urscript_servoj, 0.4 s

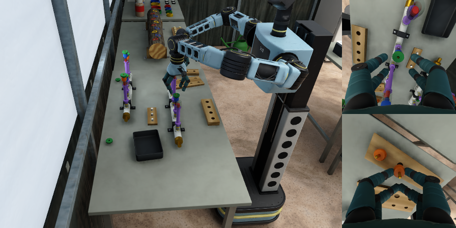R joints 90 83 -109 97 -92 72 -15, 418 -462 52, 0 0 -100, -87 -50 0, 16, tips 18 -16 129, 19 17 130, -19 5 126, -19 -5 126. L joints 109 18 -105 81 -71 84 76, 507 47 218, 0 0 -100, 96 28 0, 46, tips 19 31 131, 19 -31 131, -19 -31 131, -19 30 131. Torso joints 692. Base. Camera 637 1142 904, -8 -79 -61, -100 8 2
servoj([1.5768, 1.4463, -1.9023, 1.6912, -1.6113, 1.2491, -0.2702]) # right
rq_move(218) # right
set_thumb([0.018, -0.016, 0.129]) # right
set_index([0.019, 0.017, 0.130]) # right
set_middle([-0.019, 0.005, 0.126]) # right
set_ring([-0.019, -0.005, 0.126]) # right
servoj([1.8979, 0.3203, -1.8297, 1.4169, -1.2456, 1.4726, 1.3275]) # left
rq_move(151) # left
set_thumb([0.019, 0.031, 0.131]) # left
set_index([0.019, -0.031, 0.131]) # left
set_middle([-0.019, -0.031, 0.131]) # left
set_ring([-0.019, 0.030, 0.131]) # left
set_torso([0.692])
set_base([0.000, 0.000, 0.0000])

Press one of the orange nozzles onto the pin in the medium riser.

servoj([1.6380, 1.3515, -1.8318, 1.8160, -1.6083, 1.3916, -0.0552]) # right
rq_move(252) # right
set_thumb([0.019, 0.014, 0.113]) # right
set_index([0.019, -0.027, 0.097]) # right
set_middle([-0.019, -0.026, 0.101]) # right
set_ring([-0.019, 0.026, 0.101]) # right
servoj([1.9881, 0.5109, -1.8495, 1.4779, -1.2109, 1.5405, 1.2565]) # left
rq_move(150) # left
set_thumb([0.019, 0.032, 0.131]) # left
set_index([0.019, -0.031, 0.132]) # left
set_middle([-0.019, -0.031, 0.132]) # left
set_ring([-0.019, 0.031, 0.131]) # left
